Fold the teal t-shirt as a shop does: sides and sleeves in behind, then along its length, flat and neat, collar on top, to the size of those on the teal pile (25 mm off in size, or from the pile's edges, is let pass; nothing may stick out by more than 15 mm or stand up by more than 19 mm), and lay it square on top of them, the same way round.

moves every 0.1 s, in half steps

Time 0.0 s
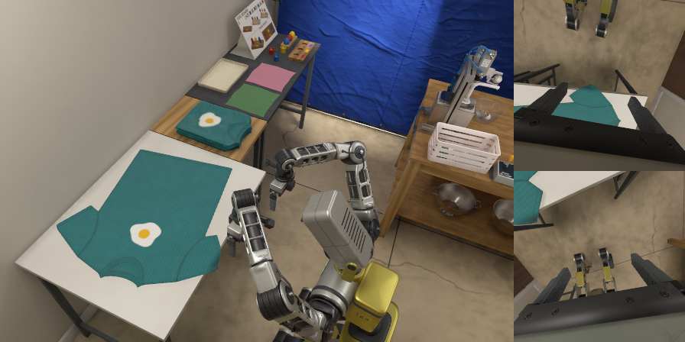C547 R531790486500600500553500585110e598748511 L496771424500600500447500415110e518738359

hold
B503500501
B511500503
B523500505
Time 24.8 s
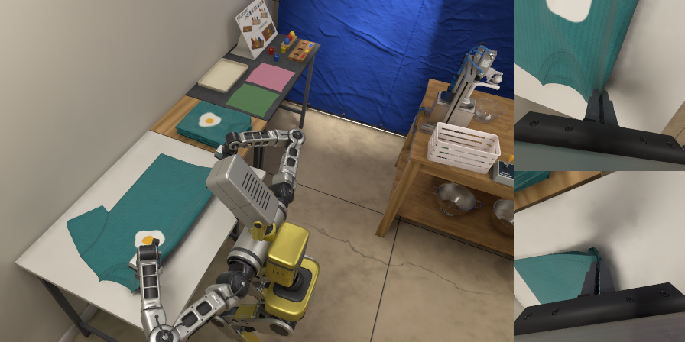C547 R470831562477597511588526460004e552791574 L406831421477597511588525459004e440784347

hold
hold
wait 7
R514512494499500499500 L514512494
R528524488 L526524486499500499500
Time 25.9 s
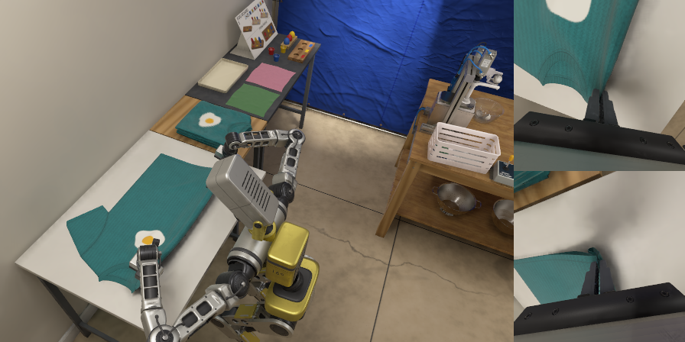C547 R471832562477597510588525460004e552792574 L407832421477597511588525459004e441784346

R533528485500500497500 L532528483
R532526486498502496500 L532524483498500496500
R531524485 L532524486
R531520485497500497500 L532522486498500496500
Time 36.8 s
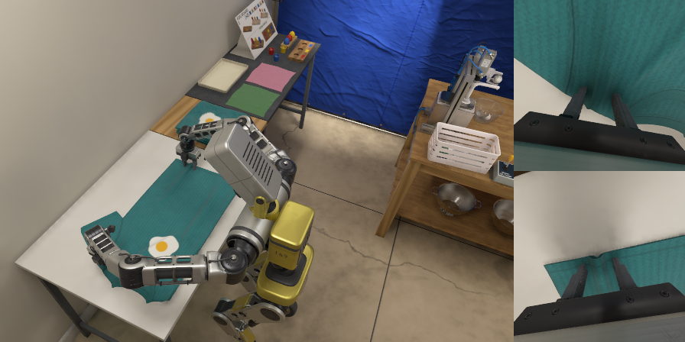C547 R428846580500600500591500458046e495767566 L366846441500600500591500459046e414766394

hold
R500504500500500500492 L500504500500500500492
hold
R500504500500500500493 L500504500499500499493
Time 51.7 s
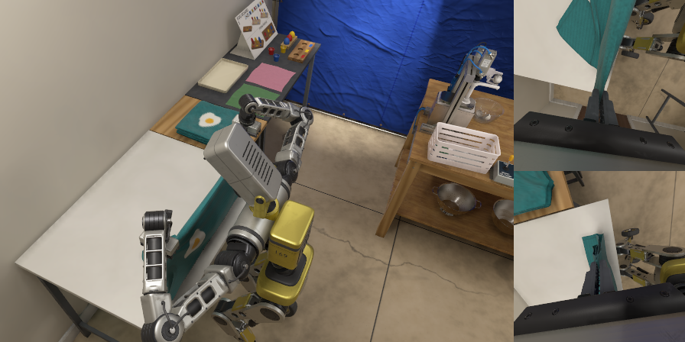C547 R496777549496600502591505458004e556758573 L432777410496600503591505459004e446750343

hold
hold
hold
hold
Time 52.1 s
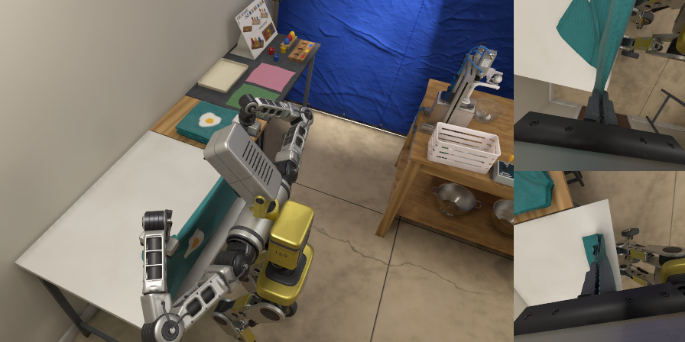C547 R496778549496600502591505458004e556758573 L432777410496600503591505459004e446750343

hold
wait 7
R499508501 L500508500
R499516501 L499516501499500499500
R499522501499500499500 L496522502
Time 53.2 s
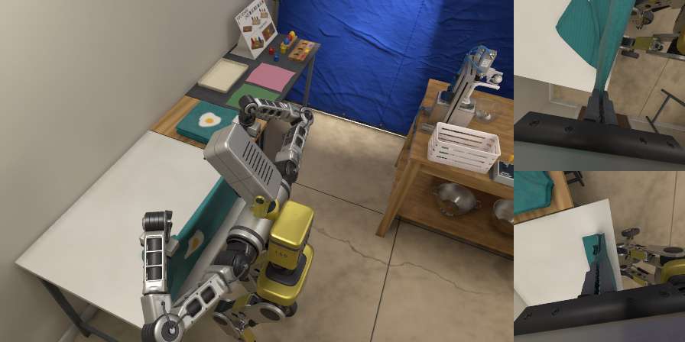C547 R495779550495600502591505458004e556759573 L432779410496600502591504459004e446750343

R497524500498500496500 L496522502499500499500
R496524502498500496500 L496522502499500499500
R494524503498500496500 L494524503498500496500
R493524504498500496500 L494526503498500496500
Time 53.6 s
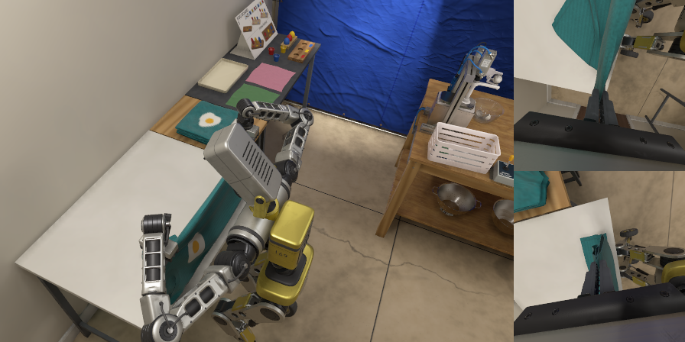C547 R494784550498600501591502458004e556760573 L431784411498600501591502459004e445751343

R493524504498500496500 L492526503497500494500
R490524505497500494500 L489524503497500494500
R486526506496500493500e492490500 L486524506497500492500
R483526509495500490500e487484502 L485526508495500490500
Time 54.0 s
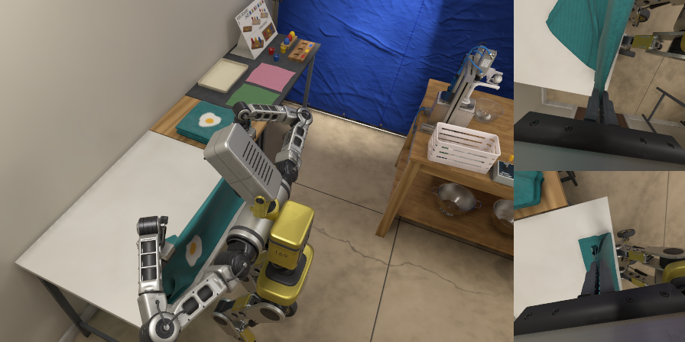C547 R492790551503600499591497459004e555760573 L429790412503600499591497459004e443752344

R482524508495500490500e482482502 L482526508495500490500
R480526509495500490500 L480526509496500493500e486488515
R479526511497500492500 L479526511497500494500
R479528511497500494500 L478526509497500494500
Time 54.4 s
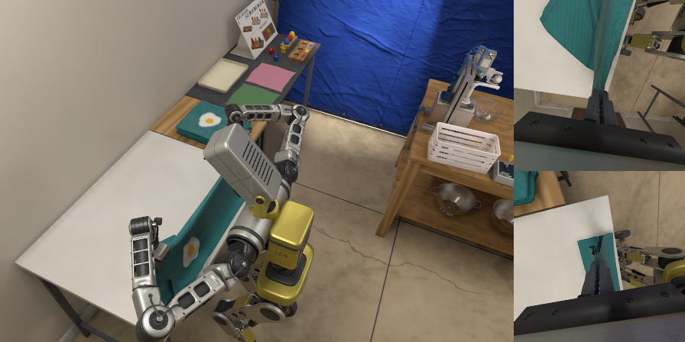C547 R488795553510599495590489459004e551756574 L425795414509599496590490459004e440750347

R478528509498500496500 L476528511498500493500
R476528511498500496500 L476528511497500494500
R475530512498500496500 L476530511498500496500
R475530512498500496500 L476530511498500496500
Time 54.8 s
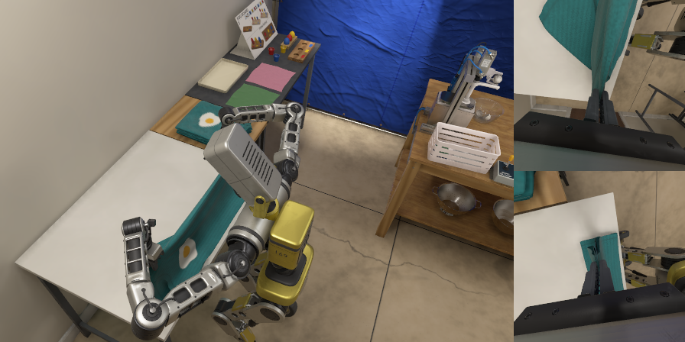C547 R483802555514599494590485459004e546754575 L419801416514599494590485459004e436750351

R473530511498500496500 L475530512498500496500
R475530512498500496500 L472530512
R474530514498500496500 L472530512497500497500
R472530512 L472530512498500496500
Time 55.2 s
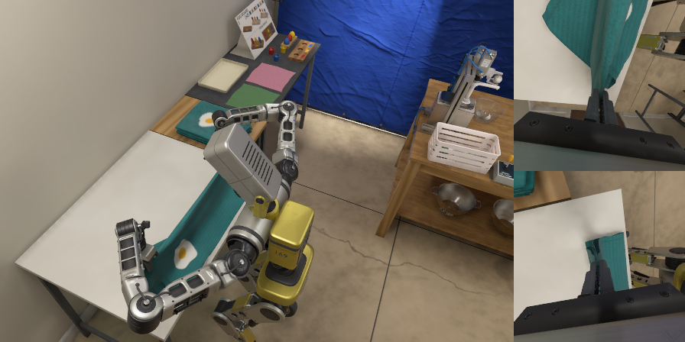C547 R478808558517598492589481459004e539753575 L414808418517598492589482459004e432750356

R472528512499500499500 L475530512e485496522
R483518509 L483518506
L494504503500500500500
hold
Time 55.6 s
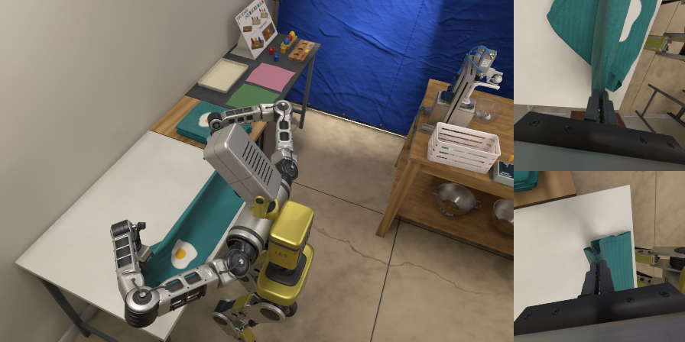C547 R474812559518598492589480459004e535753575 L410812420518598492589480459004e430749359

hold
R500500500
hold
hold
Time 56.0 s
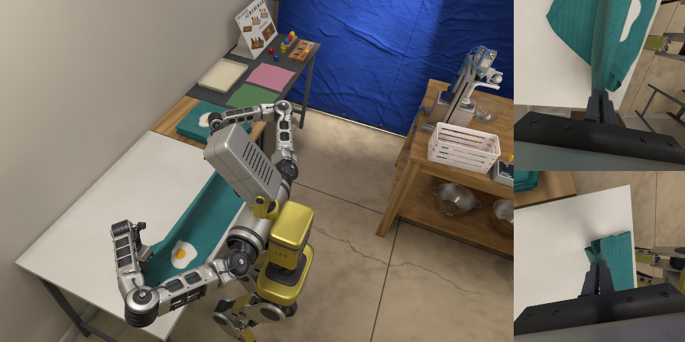C547 R474812559518598492589481459004e535753575 L410812420518598492589480459004e430749359

hold
hold
hold
hold
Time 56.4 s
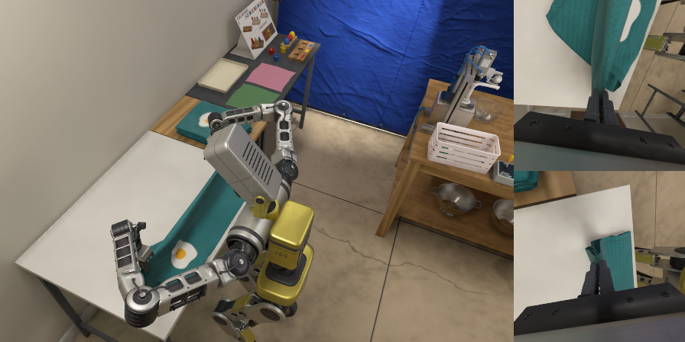C547 R474812559518598492589481459004e535753575 L410812420518598492589480459004e430749359

hold
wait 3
R487512505500500497500 L487512505499500499500
R476526511 L475526512497500497500
R469532515498500496500 L468532514
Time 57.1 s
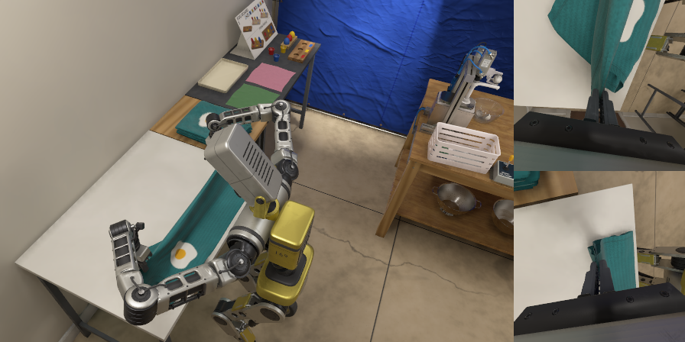C547 R471815560519598492589479459004e532752575 L408815421519598491589479459004e428750362

R469530515 L471530514500500497500
R471528514 L471530514
R469530512500500500500 L469530515
R469530515 L468528514499500499500
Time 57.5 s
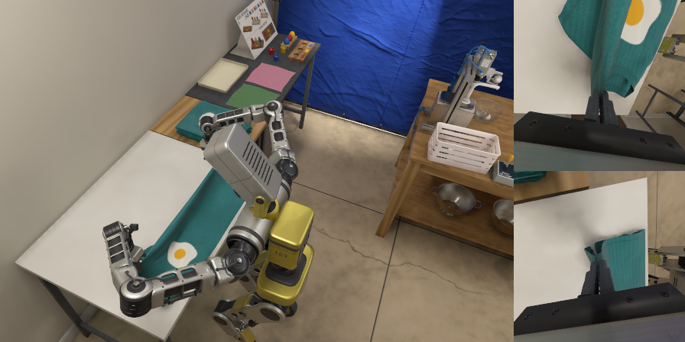C547 R465821563520597491589478459004e524753575 L401821424521597491589477459004e424752367

R469528515499500499500 L469528512
R471526514 L471528514
R469528512 L471528514
R471526514 L471526514
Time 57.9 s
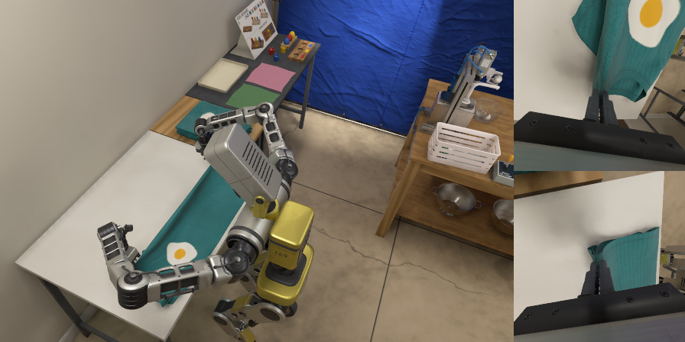C547 R458827566521597490588477459004e516755574 L395827427522597491588476460004e420754374

R471526514 L471526514
R472524512501500499500 L471526514499500499500
R472524512 L472524512
R472524512 L472522512
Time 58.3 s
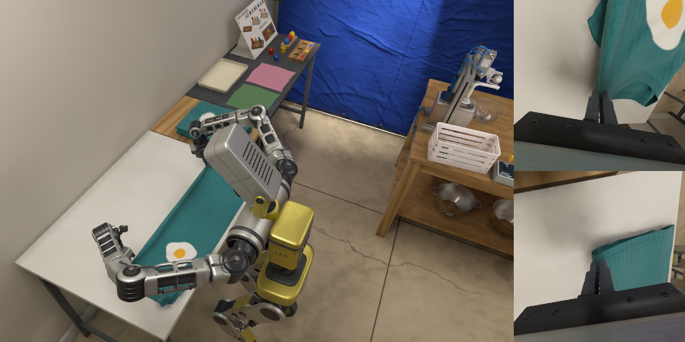C547 R452832569522597490588476459004e509757572 L389833430522597490588475460004e418757380

R474522514 L472520512
R474520514500500500500 L472520512
R472518512 L475520512
R473516511 L475518512
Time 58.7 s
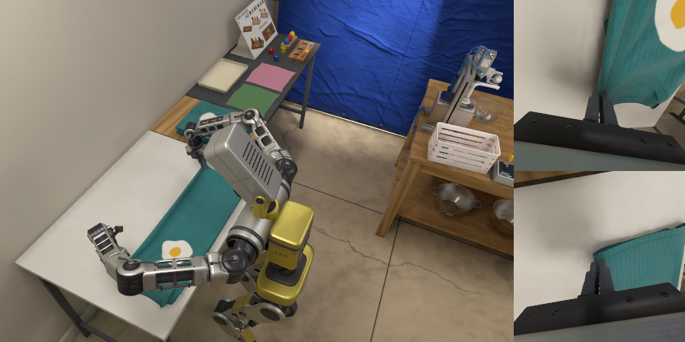C547 R447837572522597490588475460004e502761570 L383837433522597490588475460004e416761386

R475514512 L475514512
R475514512 L476514511
R476514511 L475514509
R478512512 L478512509
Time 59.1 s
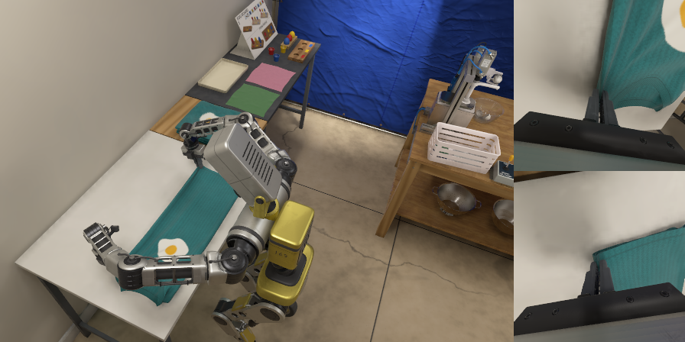C547 R441840574522597490588476460004e496764567 L378840435522597490588475460004e414764392

R479512511 L479510511
R480510509 L480510509
R480510509 L480510509
R482508508 L482508508
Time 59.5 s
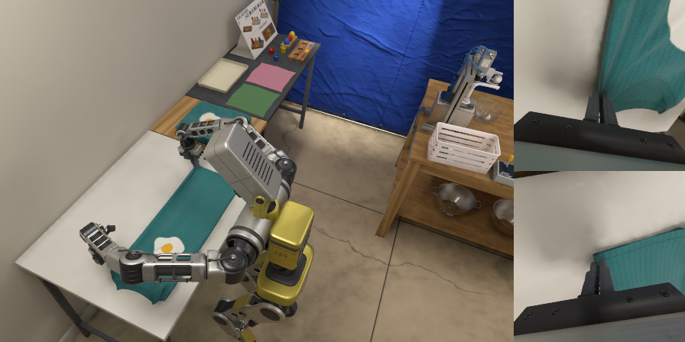C547 R437842576522597490588476459004e491767564 L373842437522597490588476460004e414767398

R483508506 L485508508
L490504505
hold
hold
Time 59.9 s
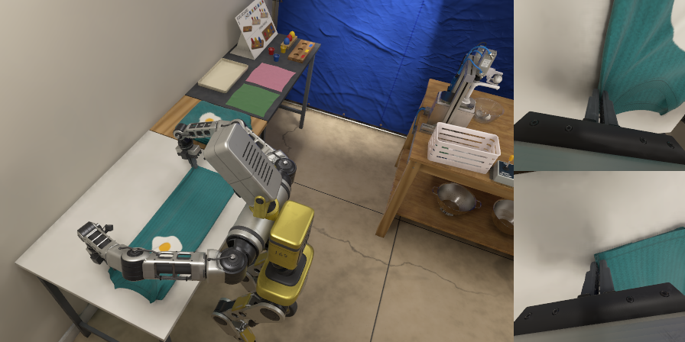C547 R435843577522597490588476460004e488769562 L371843438522597490588476460004e414769401

hold
hold
R501490501500500503500 L501490499501500501500
R503482500502500504500 L504482498503500503500
R504474498502500504500 L506474497502500504500e502472480
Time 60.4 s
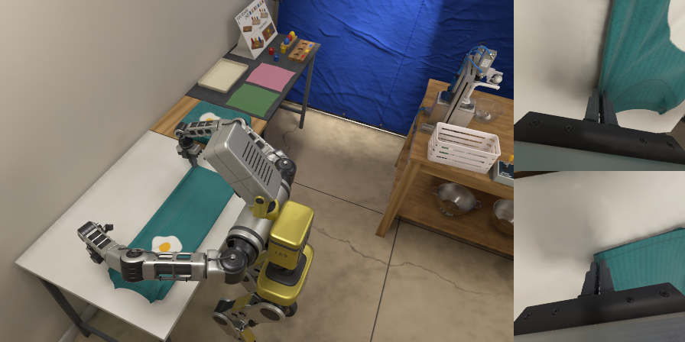C547 R435841577521597491589477459004e490767563 L372841438521597491589477459004e414767399

R506474497502500504500 L506472497502500504500
R508472497502500504500 L506472497502500504500
R510470495503500506500 L507470496503500506500
R510466495503500506500 L510468495
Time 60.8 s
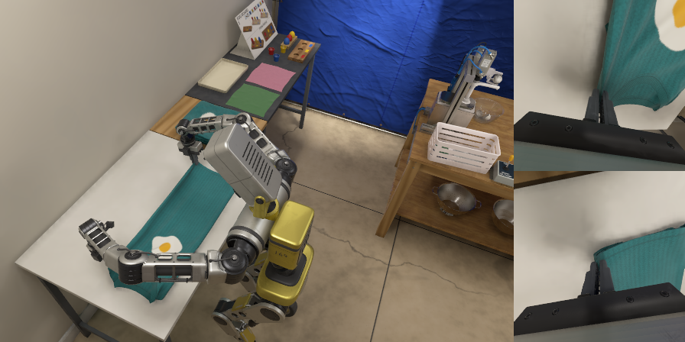C547 R437835576517598492589481459004e495762566 L373835437517598492589481459004e414761394

R513466495502500504500 L511466494502500504500
R513466495502500504500 L512466493502500504500
R514464494502500504500 L514462494502500504500
R515460492502500504500 L515460492502500504500
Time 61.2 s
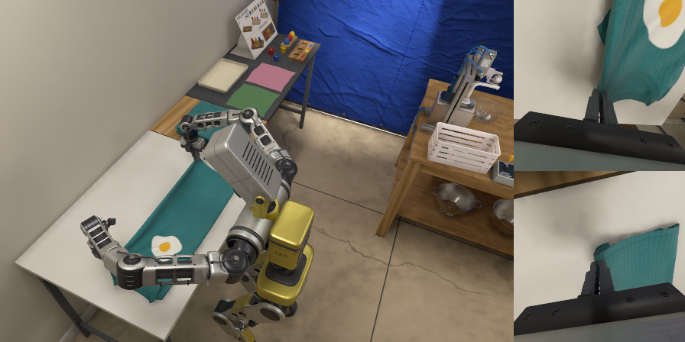C547 R439828575513599494590485459004e502758569 L376828436514599494590485459004e416756388

R518460492 L518460492
R520460491503500503500 L521460489503500503500
R521460489502500504500e534474507 L521460489503500503500
R524458489502500504500 L522458488502500504500
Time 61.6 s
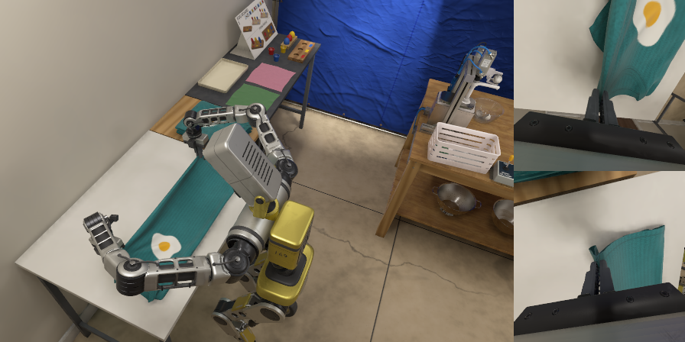C547 R443819573511599495590488459004e509753571 L380819434511599496590488459004e418752381

R525458491 L524458489500500503500
R527458489502500504500 L527460489500500503500e519472471
R528460488502500504500 L528460488502500504500e519476468
R529460486502500504500 L529460486502500504500e520482467
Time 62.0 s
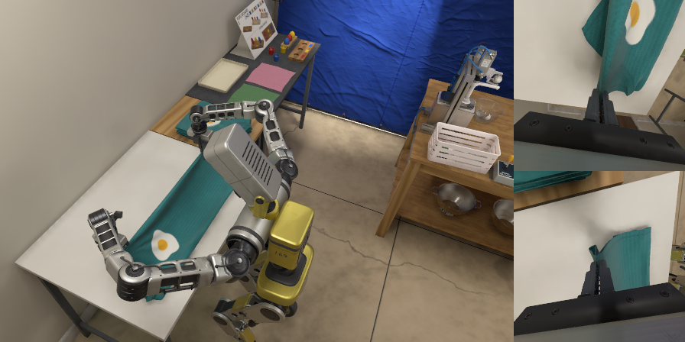C547 R449811571508600496591492459004e517749572 L385811431508600496590491458004e422747375

R529460486 L531460485503500503500
R532462486502500504500 L532462483503500503500
R536462485 L533462485502500504500
R538464483502500504500 L535464483500500503500
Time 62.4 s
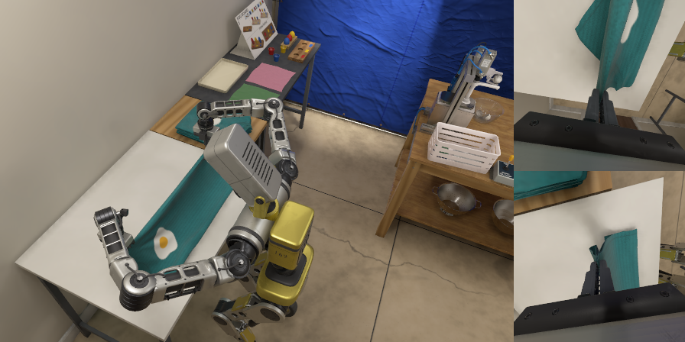C547 R456802568505600498591495459004e525748573 L392802428505600498591495458004e427744367

R536464482503500503500 L536464482500500503500
R536466482503500503500 L538464483502500504500
R538466483502500504500 L538466483502500504500
R539468485 L538468483502500504500
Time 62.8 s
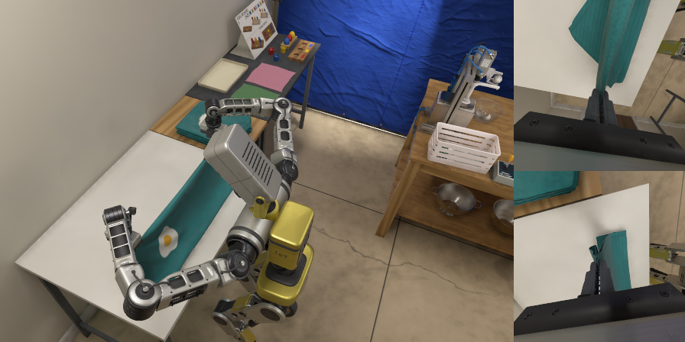C547 R464795564501600500591499458004e534749574 L400795425502600499591498458004e431744360

R538470483500500503500 L539470482
R536472482502500504500e535498497 L536472482503500503500
R538472483e535500497 L535472483502500504500
R536472485503500503500 L536472482502500504500
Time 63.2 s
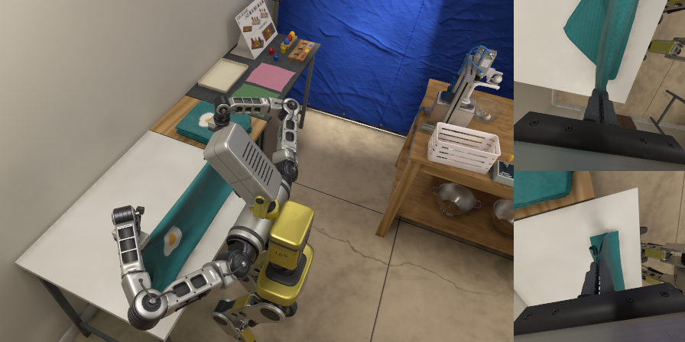C547 R472789560498600501591502459004e542749574 L408789421499600501591501458004e436744354

R535476486502500504500 L536474485502500504500
R535476483502500504500 L535476483502500504500
R535478483502500504500 L533478485502500504500
R533478485503500503500 L533480485502500504500e521500481
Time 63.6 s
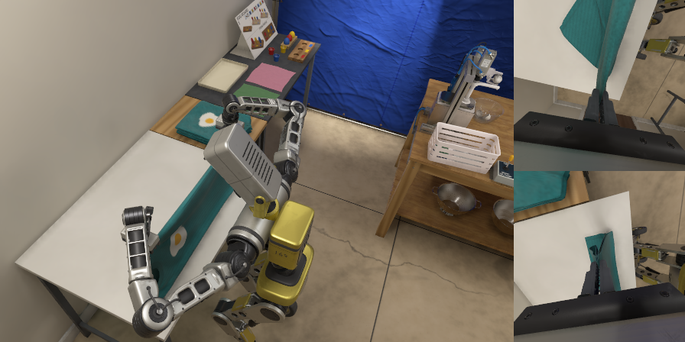C547 R479784557495600502591506459004e548752574 L415783417495600502591505458004e440746349

R532480486503500503500 L532480486
R531482488502500504500 L531480485503500503500
R529484486 L529482486502500504500
R529484486500500503500 L528484488502500504500
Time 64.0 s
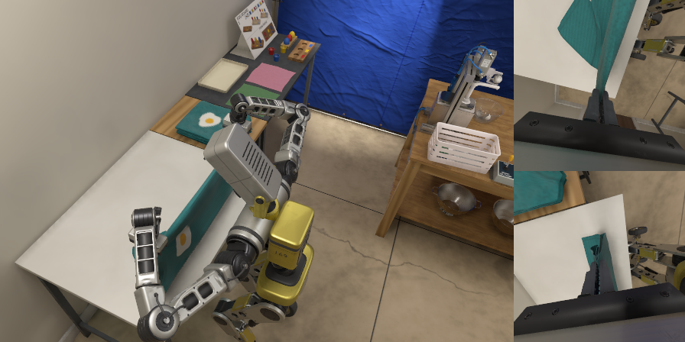C547 R486780554492600503591509459004e552755573 L422779414493600504591508458004e444746346

R528486488503500503500 L526486486
R524486489503500503500 L525488488501500501500
R524488489501500501500 L522490488502500504500
R522490491500500503500 L521490489
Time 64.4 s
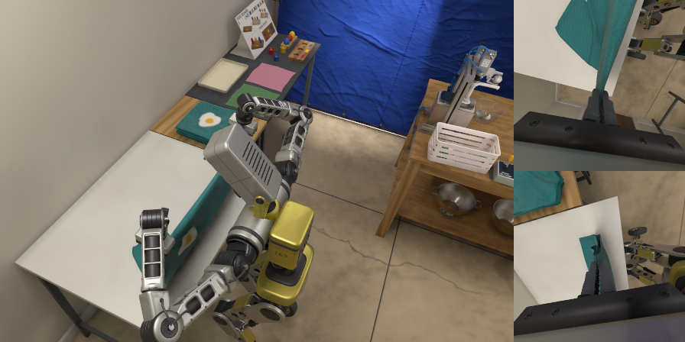C547 R491777551490599505590511459004e555757573 L427777412490599505590511459004e446748343

R520492491 L520490491
R511494494 L511494494
L504498498501500501500
hold
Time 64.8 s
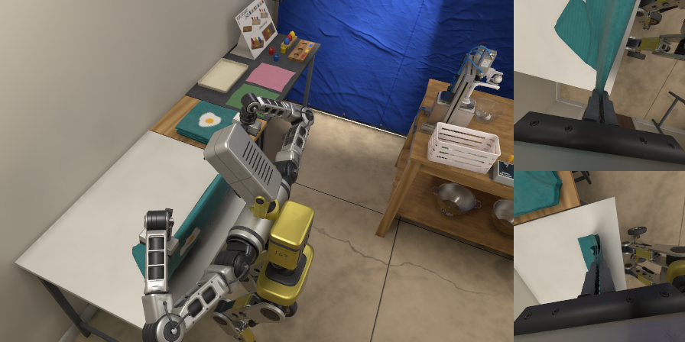C547 R494776550489599505590512459004e556758573 L430776411490599505590512459004e447749342

hold
hold
hold
hold
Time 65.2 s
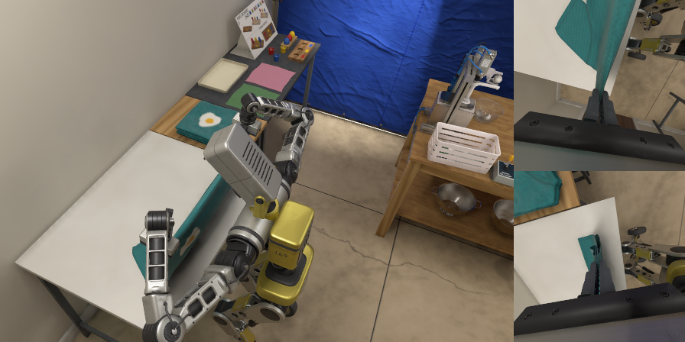C547 R494776550489599505590512459004e556758573 L430775411489599506590512459004e447749342

hold
hold
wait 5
R490502505 L490502505499500499500
R483504509500500497500 L482504508
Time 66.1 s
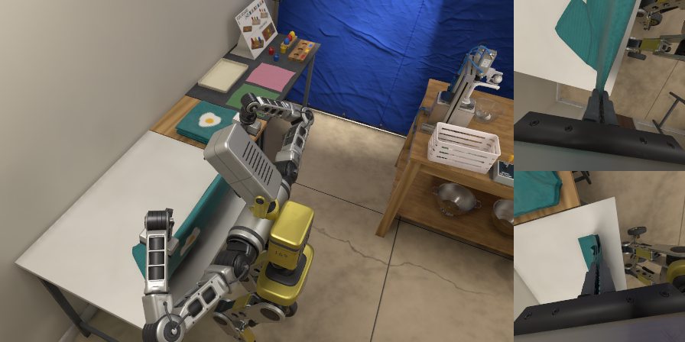C547 R493776550489599505590512459004e556758573 L430776411490599505590512459004e447749343

R476508511498500496500 L476506511498500496500
R473508511498500496500 L473508511498500496500
R472510512498500496500 L471510514497500494500
R469512515497500494500 L469512515497500494500
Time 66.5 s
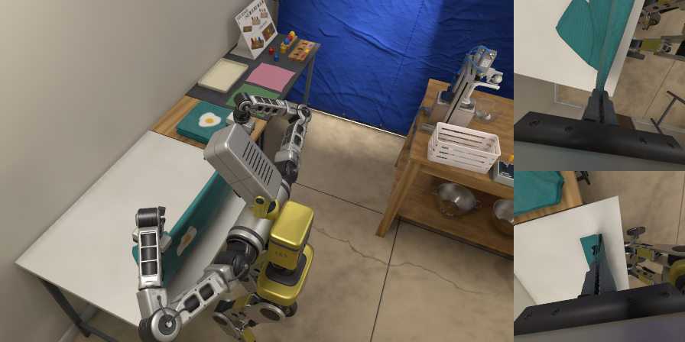C547 R488777553493600504591508459004e552755573 L424777414493600504591507458004e444747345

R468516517497500494500 L468514514498500496500e489484517
R467516515497500494500 L468516514498500496500
R467520515498500493500e477480501 L467518515497500494500
R467522515498500493500e476478499 L465524517496500493500
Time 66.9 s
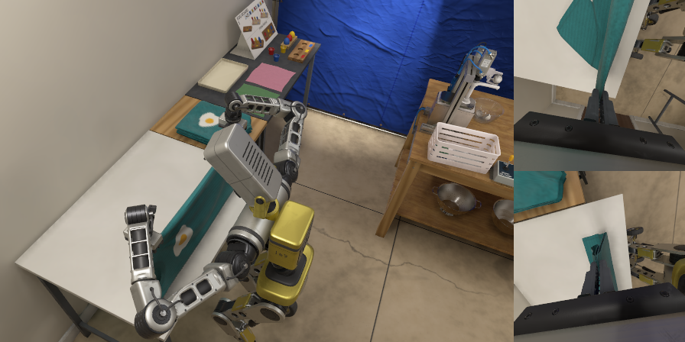C547 R481781556498600501591502459004e547751574 L417781417498600501591503458004e441744350

R467526515497500494500 L464528515497500494500
R467530515496500493500 L467530515497500494500
R465532517497500492500 L467532515497500494500
R465532517498500493500 L467532515496500493500
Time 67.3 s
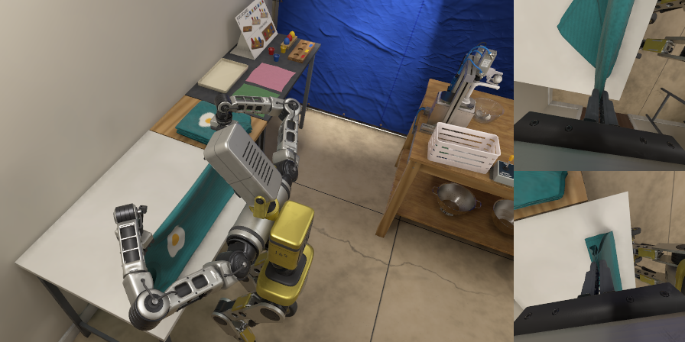C547 R474787559504600498591496459004e541748574 L410787420503600499591497458004e436743355

R467532515497500494500 L467532515498500493500
R467530515497500494500 L465530517498500493500
R465528517498500496500 L464528515497500494500
R465528517498500496500 L465526514497500494500
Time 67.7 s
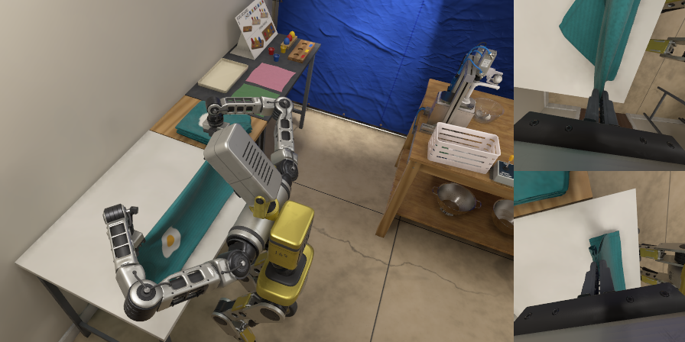C547 R466794563508600497591491459004e533747574 L402794424508600497591491458004e431743361

R467526515498500496500 L468526514
R469524515498500496500 L469526515497500497500
R471524514 L471524514497500497500
R474524514499500499500 L472522512e487498526
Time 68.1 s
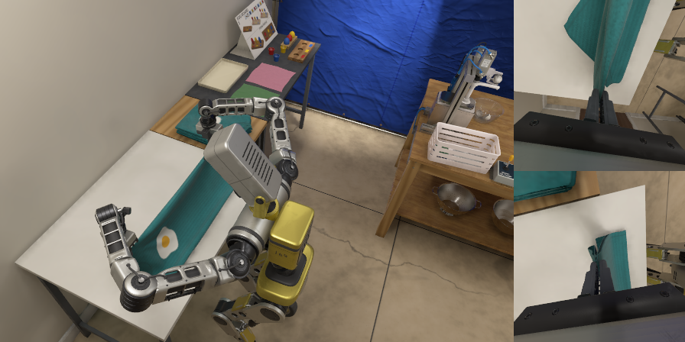C547 R459799566511599495590488459004e525747573 L396799427511599495590488459004e427744367

R476520511500500497500 L476520511500500497500
R480518509e474496495 L479520511
R482518508499500499500e480496495 L482520508
R485516508 L485516505
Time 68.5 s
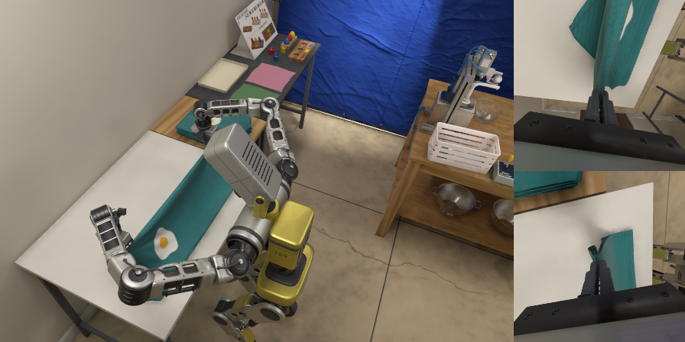C547 R455804568513599494590486459004e520747572 L391804429513599495590486459004e424744372

R490510505 L492508503
L497502503
hold
hold
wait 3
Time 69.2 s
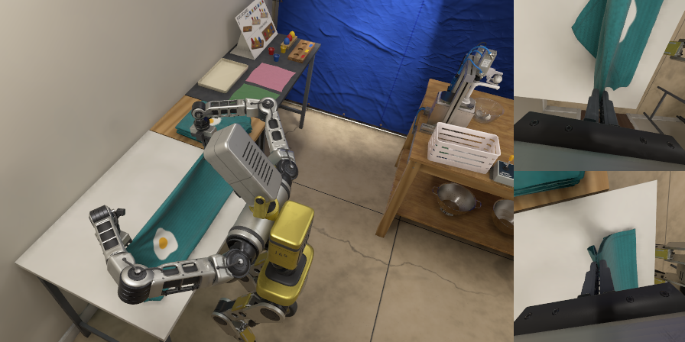C547 R454805569513599494590486459004e519747572 L390805429512599495590487459004e424745373

hold
hold
L499500499499500499500
hold
L500500500
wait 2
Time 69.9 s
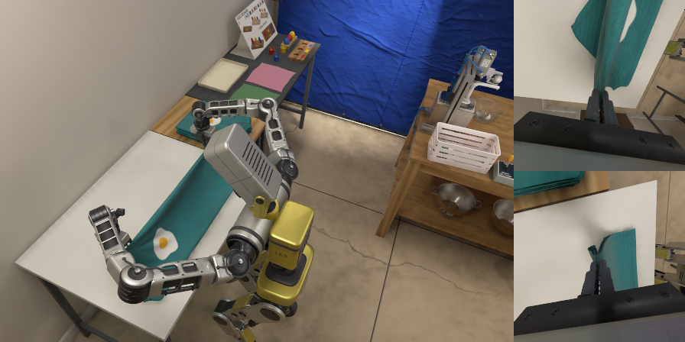C547 R454805569513599494590486459004e519747572 L390805429513599494590486459004e423745373

hold
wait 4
R499506501 L497506500
R494512503500500497500 L494512503
R490516505 L492516503500500497500
